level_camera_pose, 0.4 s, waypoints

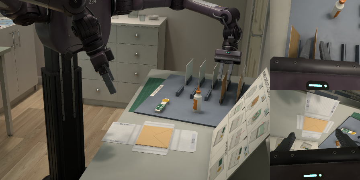R -73 396 1101, 39 92 4, -11 0 99, 110. L 394 481 1432, -21 83 -52, -93 0 37, 24. Base. Camera 600, 1 36 93, 100 -2 0
R482599525539592504489500599110 L598620608479583448407500537024 B500500500

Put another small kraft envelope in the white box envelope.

L598620608479583448407500537000
